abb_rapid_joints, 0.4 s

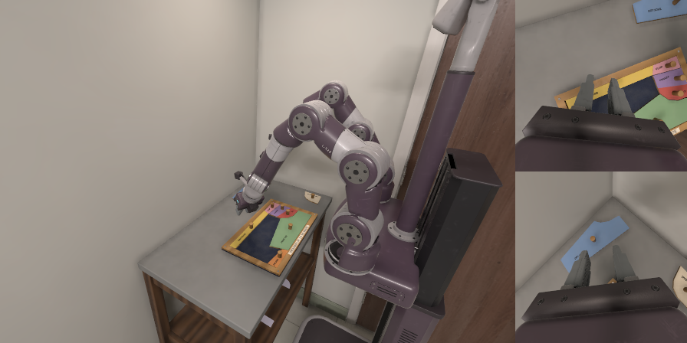R joints -7 36 -7 117 98 -24 117, 551 -222 168, 50 -35 -79, -57 -82 -1, 40. L joints -8 6 44 103 108 13 53, 478 85 122, 47 -28 -84, -51 -86 0, 27. Torso joints 728. Base. Camera 24 760 691, 45 -78 -44, -86 -51 3
T_ROB_R: MoveAbsJ [-6.6,35.9,-6.8,117.2,97.6,-24.0,117.1], vmax, fine, tool0;
T_ROB_R: g_MoveTo 40.3;
T_ROB_L: MoveAbsJ [-7.7,6.2,43.5,103.3,107.8,12.9,52.5], vmax, fine, tool0;
T_ROB_L: g_MoveTo 27.1;
Set_torso [727.6];
Set_base [0.0,0.0,0.0];

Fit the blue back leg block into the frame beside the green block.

T_ROB_R: MoveAbsJ [-6.2,60.4,-12.0,84.5,135.6,-42.7,100.2], vmax, fine, tool0;
T_ROB_L: MoveAbsJ [9.5,6.7,42.7,104.0,104.5,14.5,52.4], vmax, fine, tool0;
Set_base [-0.1,0.1,0.0];
